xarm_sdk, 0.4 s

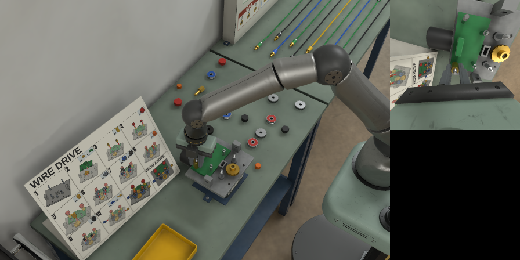R 505 349 119, 0 0 -100, -97 -26 0, 18. Base. Camera 43 991 1249, 37 -51 -78, -82 -58 -1
arm.set_servo_cartesian([505.1, 348.8, 119.0, 179.9, 0.1, -75.1])
arm.set_gripper_position(136)
base.move(0.0, 0.0, 0.0)

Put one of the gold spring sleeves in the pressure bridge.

arm.set_servo_cartesian([505.1, 348.8, 118.6, 179.9, 0.1, -75.1])
arm.set_gripper_position(252)
base.move(0.0, 0.2, 0.0)
